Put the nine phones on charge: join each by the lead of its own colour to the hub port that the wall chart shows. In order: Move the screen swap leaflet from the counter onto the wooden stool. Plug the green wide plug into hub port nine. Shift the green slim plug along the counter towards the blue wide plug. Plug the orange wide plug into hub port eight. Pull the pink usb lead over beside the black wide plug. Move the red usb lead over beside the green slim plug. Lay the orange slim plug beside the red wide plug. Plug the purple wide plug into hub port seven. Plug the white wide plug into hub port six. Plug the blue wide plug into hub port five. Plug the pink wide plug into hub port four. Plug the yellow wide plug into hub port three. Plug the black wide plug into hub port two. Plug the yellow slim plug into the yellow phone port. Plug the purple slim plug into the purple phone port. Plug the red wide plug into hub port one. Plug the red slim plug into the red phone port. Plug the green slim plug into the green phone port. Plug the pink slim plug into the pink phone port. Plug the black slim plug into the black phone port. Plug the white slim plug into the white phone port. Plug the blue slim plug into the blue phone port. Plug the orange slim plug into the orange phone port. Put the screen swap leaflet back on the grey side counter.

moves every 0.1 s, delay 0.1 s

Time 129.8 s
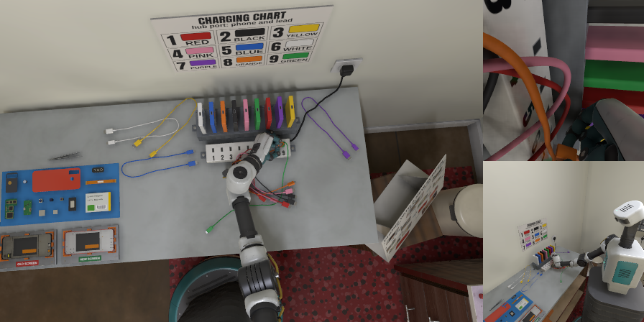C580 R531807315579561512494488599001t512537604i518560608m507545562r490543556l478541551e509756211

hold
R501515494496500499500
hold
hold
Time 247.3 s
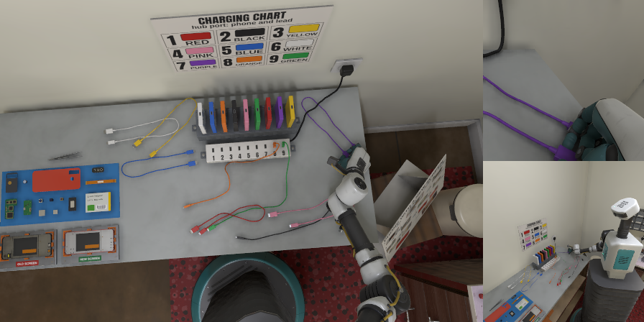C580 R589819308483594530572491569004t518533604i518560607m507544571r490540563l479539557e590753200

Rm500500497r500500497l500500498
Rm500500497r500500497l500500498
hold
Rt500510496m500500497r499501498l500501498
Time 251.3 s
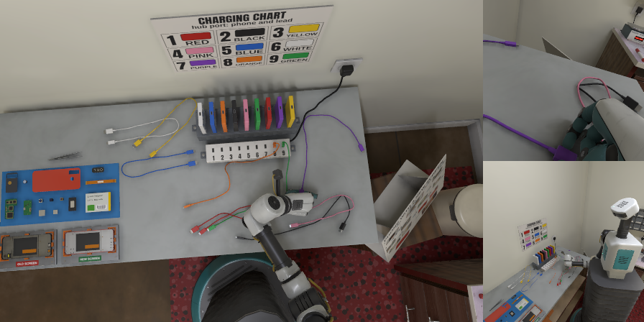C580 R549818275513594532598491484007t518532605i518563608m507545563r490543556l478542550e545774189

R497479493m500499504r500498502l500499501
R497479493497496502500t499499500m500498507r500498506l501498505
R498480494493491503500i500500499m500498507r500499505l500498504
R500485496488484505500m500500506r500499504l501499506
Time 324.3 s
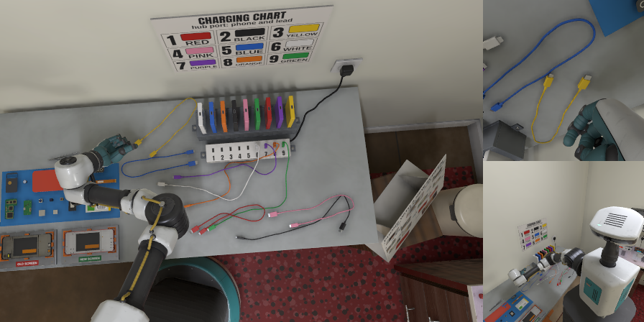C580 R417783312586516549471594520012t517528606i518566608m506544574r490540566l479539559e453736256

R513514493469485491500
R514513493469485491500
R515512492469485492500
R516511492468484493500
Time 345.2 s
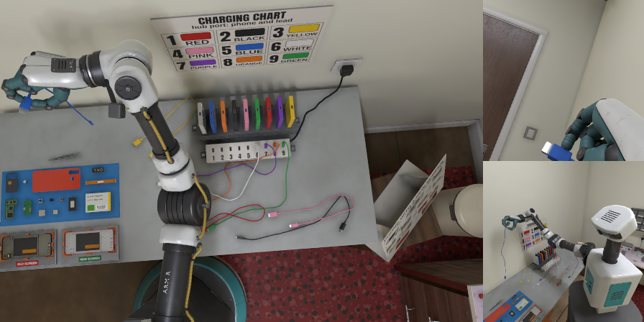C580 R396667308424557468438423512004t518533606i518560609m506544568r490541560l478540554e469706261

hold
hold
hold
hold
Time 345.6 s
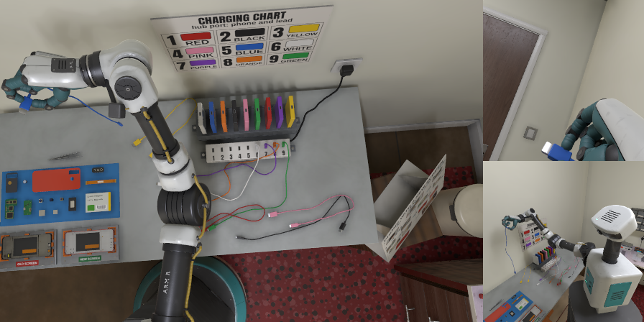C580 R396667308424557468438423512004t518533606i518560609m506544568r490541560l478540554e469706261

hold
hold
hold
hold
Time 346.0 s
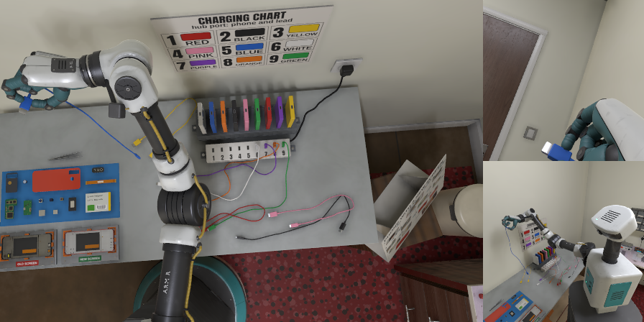C580 R396667308424557468438423512004t518533606i518560609m506544568r490541560l478540554e469706261

hold
hold
hold
hold
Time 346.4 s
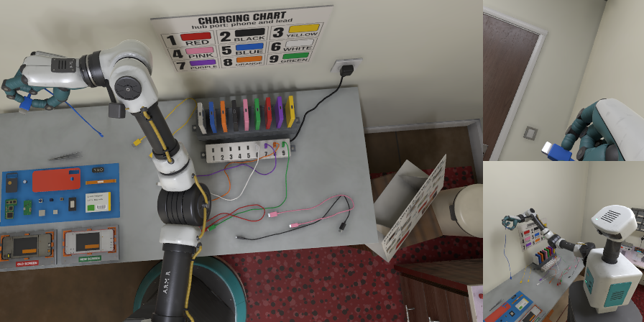C580 R396667308424557468438423512004t518533606i518560609m506544568r490541560l478540554e469706261

hold
hold
hold
hold
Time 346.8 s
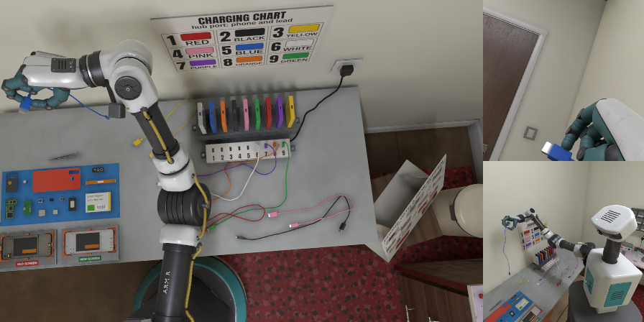C580 R396667308424557468438423512004t518533606i518560609m506544568r490541560l478540554e469706261

hold
hold
hold
hold
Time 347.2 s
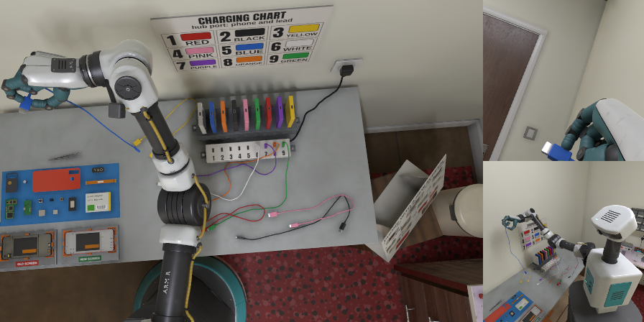C580 R396667308424557468438423512004t518533606i518560609m506544568r490541560l478540554e469706261

hold
hold
R501505498500505496500
R498511496501510492500t499503498m500500499
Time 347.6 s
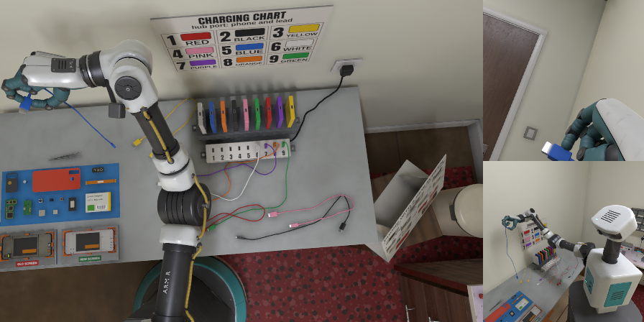C580 R396668308424558470436424514004t518533606i518560609m506544568r490541560l478540554e471706260

R496517493502517487500r499501499
R494522490502523484500
R493524488503526485500m500500499l500501499
R492526488504528487500t501504498i501494497r500500499
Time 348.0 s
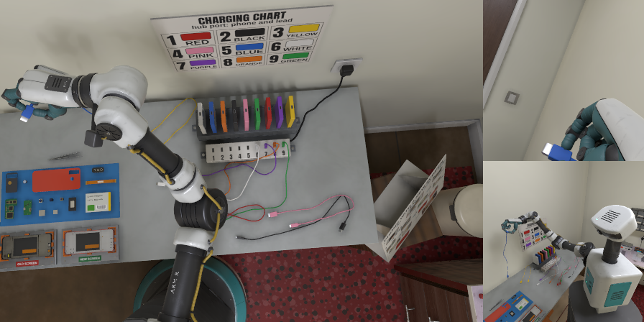C580 R393675305432572490429436530004t517533606i518560609m506544567r490542559l478540554e478712258

R492525488505527491500m500501498r500501498l501501498
R492524488505526495500t501505497i501493496m500501498r500501498
R496524490505525496500t500506497i501492496m500501497r500501498l500501498
R504529492505525496500t500507497
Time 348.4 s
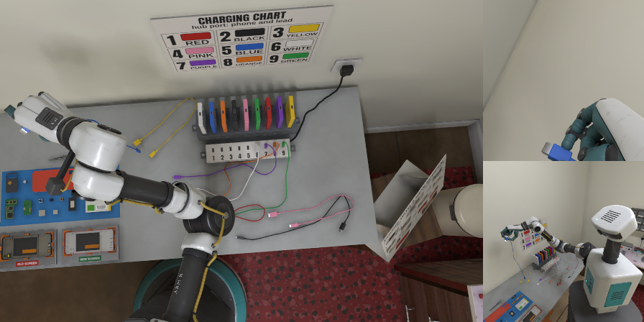C580 R389686301443579520437442552004t517533606i518560609m506545565r490543558l479541552e481722254

R514537494505524493500
R530544498503522488500m500500499r500500499
R543547503501521483500
R552544507501521480500
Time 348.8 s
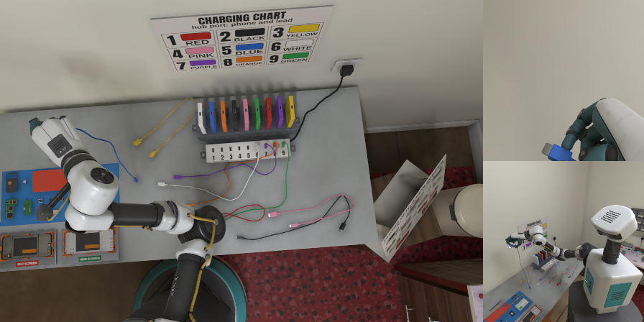C580 R396701300463584541450445567004t517533606i518560609m507545563r490543556l478542551e475737247

R557540509500521479500
R559537510500520479500
R560537510500520479500
R558538511500519480500
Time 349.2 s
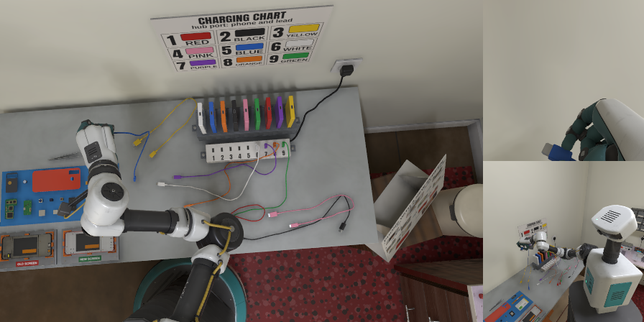C580 R418717303501588547458458580004t517533606i518560609m507545563r490543556l478542551e486739243

R558541511500519481500
R557544511500518482500
R556545510500516483500
R555546509500514484500t501506497
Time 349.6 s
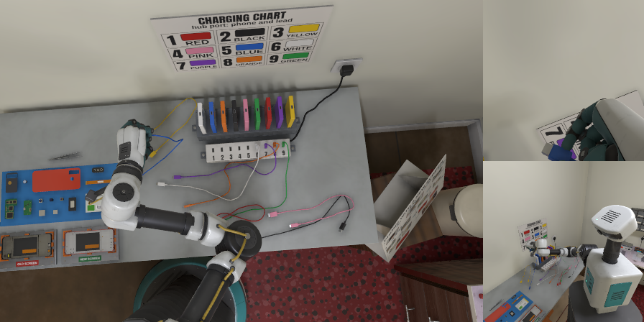C580 R443736307539582541472469591004t517533606i518560609m507545563r490543556l478542551e501737236

R554544508500513485500t501505498i501493497
R554545506500512485500t501504498i501494497
R552545504500511487500t501503499i501496498m500500501r500500501
R552546503500509488500m500500502l501499501
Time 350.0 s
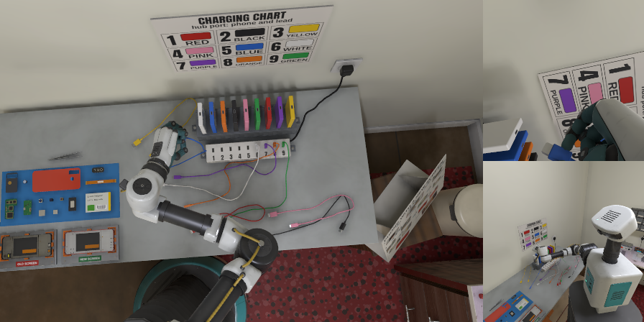C580 R462752309560573533481473594005t517533606i518560609m507545563r490543556l478542551e508734232

R552546502500508489500r500500502
R551546500500507490500t500503498m500499502l501499502
R550546497500506491500r500499501
R550546494500505491500
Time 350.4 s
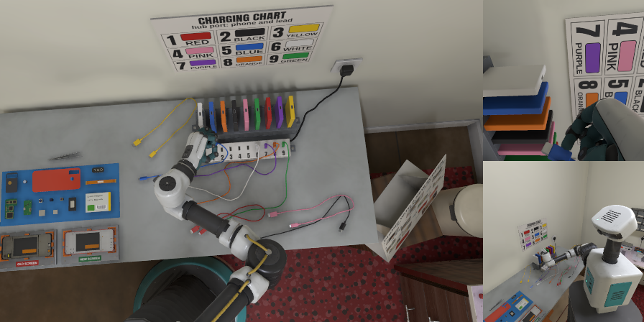C580 R483771309574562525488476596004t517533606i518560609m507544565r490543558l479541553e514735225

R550547492500504492500
R546545492500503493500
R540542495498502494500
R524534505491501496500
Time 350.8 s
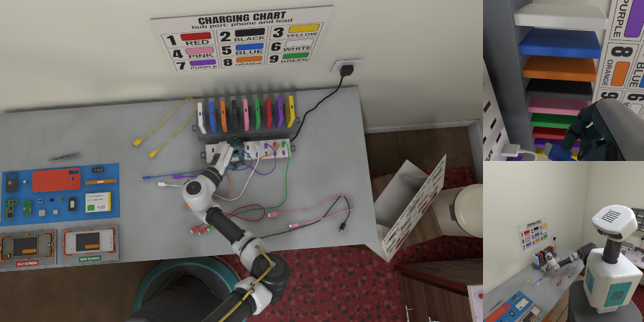C580 R503789306582553520491477597004t517533606i518560609m507544566r490542558l479541553e516741216

R509526515484500498500
R500517517483500499500i501495498
R499513512487500500500t501504498i501494497l500500499
R500507506494499500500m500501499r500501499l500501499
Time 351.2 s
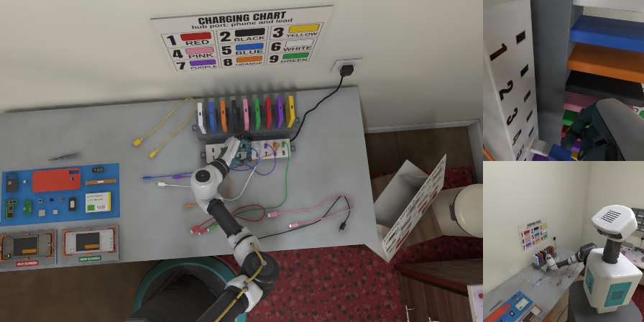C580 R507799310584553509491498600004t517533606i518560609m507544566r490542558l479541553e509747216

Rm500501498r500501498
Rt500503499i500495498m500500499r500501499
Rm500500501
R501502501500500501500t500504498i501494497r500499501l501499501
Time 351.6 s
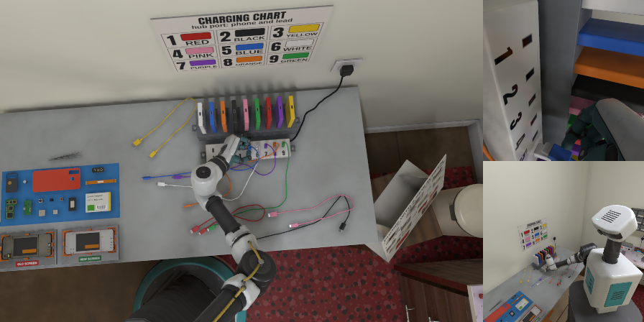C580 R507800311584554508490501600004t518533606i518560609m507545564r490543557l478542552e507748217

R501504504500501502500t500505497i501493496m500501500r499500500l501500500
R502507507501501503500m500500498r500500499l500500499
R501509506
R501508502
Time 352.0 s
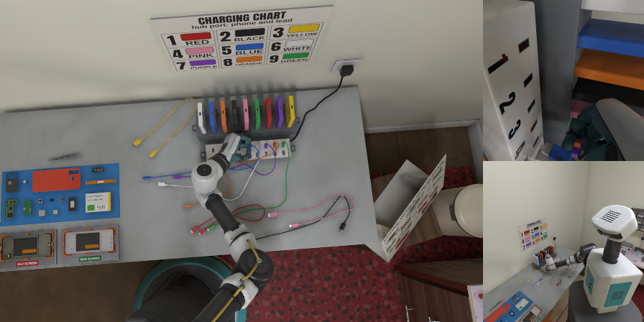C580 R507801313583556507491500600004t517533606i518560609m507545564r490542557l478541552e506749218

R501505500500500501500r500501499
R502503500
hold
hold
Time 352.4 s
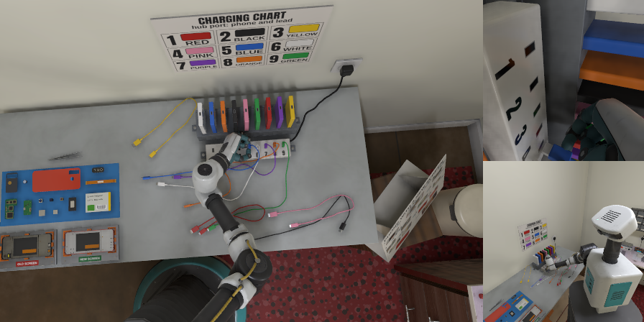C580 R507803313582557507491500600004t517533606i518560609m507545563r490543556l478541551e505750218

R501503501
R501504501
R501505500
R501504500
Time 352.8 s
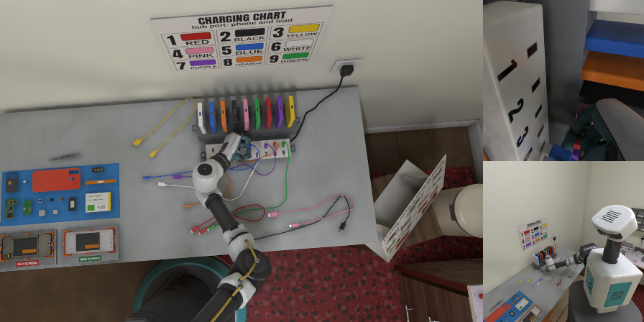C580 R507803314582556507491500600004t517533606i518560609m507545563r490543556l478541551e504750218

R501504500
R501504500
R502504500
Rt501506498i501492496
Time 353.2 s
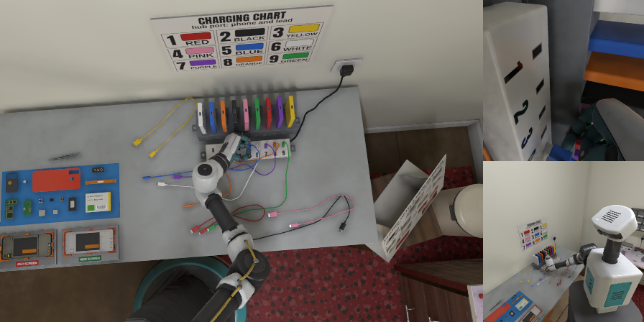C580 R506804313582556507491500600004t517533606i518560609m507545563r490543556l478541551e503751218

Rt502507497i502491495
Rt502508496i502490494
R501503500500499500500t502512494i503487492
R501504500499496502500t503518490i504481488
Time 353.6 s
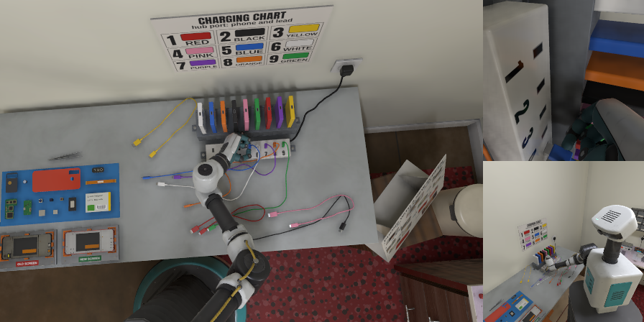C580 R507804313582556507491500600004t517533606i518560609m507545563r490543556l478541551e503751218

R502505500498494504500t504522487i505477484
R502506500498498503500t503522486
R502505500499503501500t503523486
R501506500500508500500
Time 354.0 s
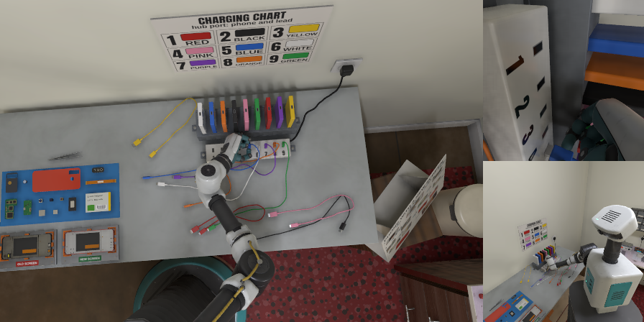C580 R506805314580559510487501599004t517533606i518560609m507545563r490543556l478541551e506749217

R500506500500510500500
R501507499500505501500
R502508499500499501500
R502509499500496500500
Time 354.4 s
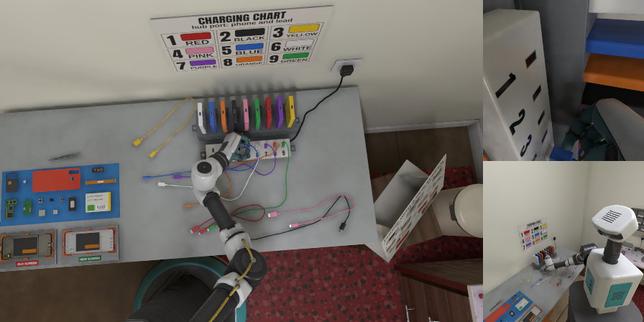C580 R506805314580560505495499600004t517533607i518559609m507545563r490543556l478541551e502752219

R502509499500496500500
hold
R502508499
hold
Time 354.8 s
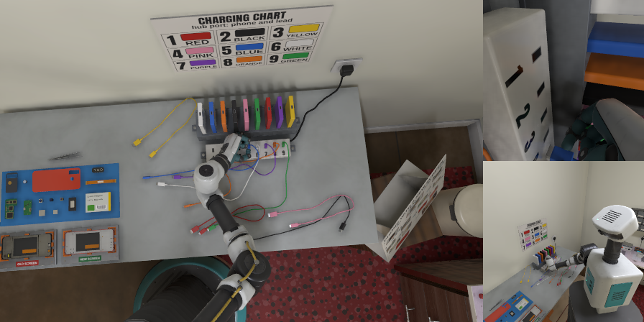C580 R506805314580559509491498600004t516533607i518559609m507545563r490543556l478541551e504751217

hold
R501508499499506500500
R501508499499510501500
R501509499499506501500
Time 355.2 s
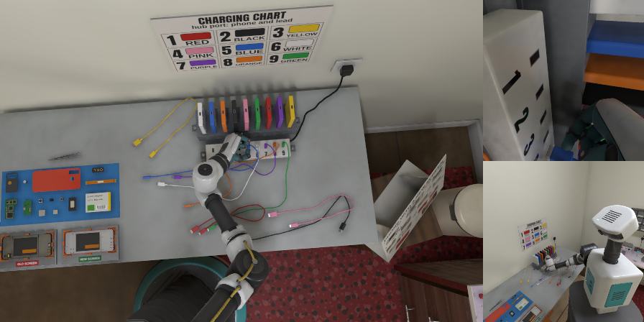C580 R506805314580560506495497600004t516533607i518559609m507545563r490543556l478541551e503752218

R503509499499497500500t505524484
R503509499498490500500
R503509498498488500500
R502508498498494500500
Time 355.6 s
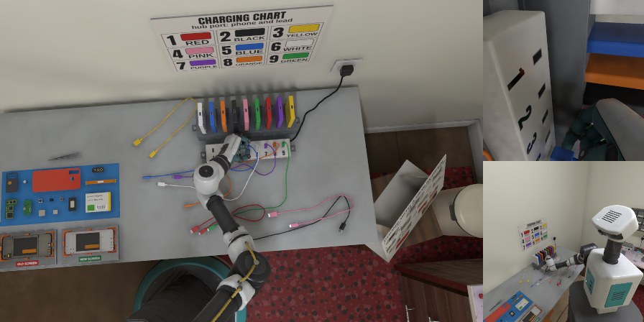C580 R506806314579560513486496599004t517533607i518559609m507545563r490543556l478541551e506750216

R501507499498503499500
R501507499499506500500
R501508499499506500500
hold
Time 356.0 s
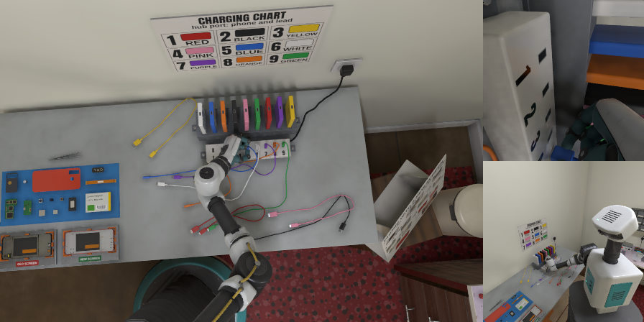C580 R505806313579560512489495599003t518534607i518560609m507545563r490543556l478541551e505751216

hold
hold
R503504500
R503501500t502518489i504481487
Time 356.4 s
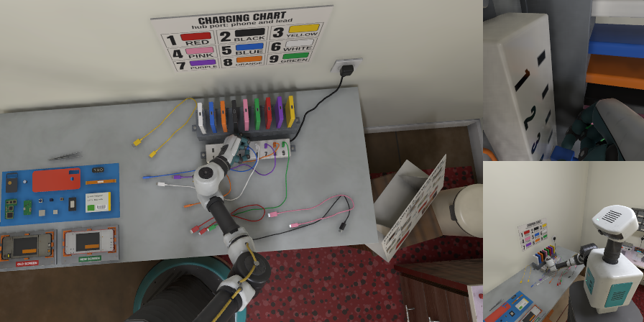C580 R505806313579560511490495599003t518534607i518560610m507545563r490543556l478541551e504752216

R503500500t501506497i502493497
Rt500499500i500501500
Rt499497500i499503500
Rt499495500i499505500
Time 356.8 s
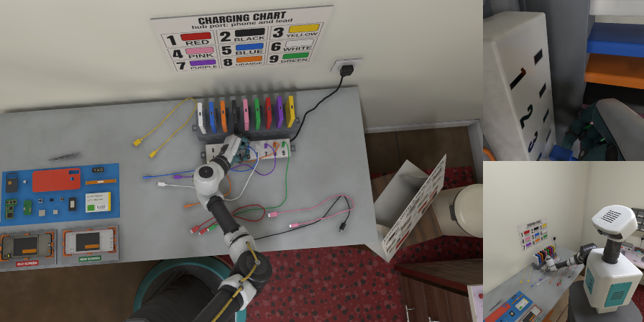C580 R505806313579560510491496600005t518533607i518560610m507545563r490543556l478541551e505751217

R502502500t499494500i499506499m500499505r500498503l500499501
Rt500498499i500505498m500500506r500499503l501498506
R501502501499501500500i500504498m500500506r500498507
R501501502i500503498m500500506r500500504l500499503
